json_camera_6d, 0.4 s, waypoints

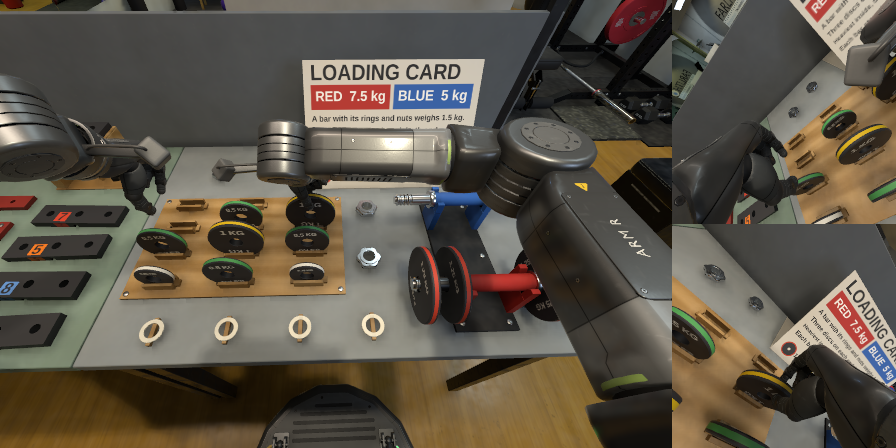R -55 -53 572, 15 60 78, -3 -79 61, 8, tips 15 32 125, 16 65 125, 6 44 74, -10 40 66, -22 39 59. L -305 -45 459, -15 61 78, 3 79 -62, 19, tips 15 -23 124, 15 -70 125, 7 -44 74, -10 -40 66, -22 -39 59. Base. Head -2 47. Camera 1323, 0 -62 -79
{"right": {"position": [-0.055, -0.053, 0.572], "rotation": [-0.988, 0.112, 0.103, -0.025, -0.788, 0.615], "gripper": 0.008, "thumb": [0.015, 0.032, 0.125], "index": [0.016, 0.065, 0.125], "middle": [0.006, 0.044, 0.074], "ring": [-0.010, 0.040, 0.066], "little": [-0.022, 0.039, 0.059]}, "left": {"position": [-0.305, -0.045, 0.459], "rotation": [0.988, 0.071, 0.140, 0.031, 0.788, -0.615], "gripper": 0.019, "thumb": [0.015, -0.023, 0.124], "index": [0.015, -0.070, 0.125], "middle": [0.007, -0.044, 0.074], "ring": [-0.010, -0.040, 0.066], "little": [-0.022, -0.039, 0.059]}, "base": [0.000, 0.000, 0.000], "head": [-0.032, 0.819]}

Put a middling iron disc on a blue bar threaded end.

{"right": {"position": [-0.055, -0.049, 0.578], "rotation": [-0.988, 0.111, 0.103, -0.025, -0.789, 0.613], "gripper": 0.000, "thumb": [0.016, 0.041, 0.122], "index": [0.017, 0.055, 0.124], "middle": [0.006, 0.043, 0.074], "ring": [-0.010, 0.040, 0.066], "little": [-0.021, 0.039, 0.059]}, "left": {"position": [-0.305, -0.045, 0.459], "rotation": [0.988, 0.070, 0.139, 0.031, 0.788, -0.615], "gripper": 0.019, "thumb": [0.015, -0.023, 0.124], "index": [0.015, -0.070, 0.125], "middle": [0.007, -0.044, 0.074], "ring": [-0.010, -0.040, 0.065], "little": [-0.021, -0.040, 0.059]}, "base": [0.000, 0.000, 0.000], "head": [-0.033, 0.819]}
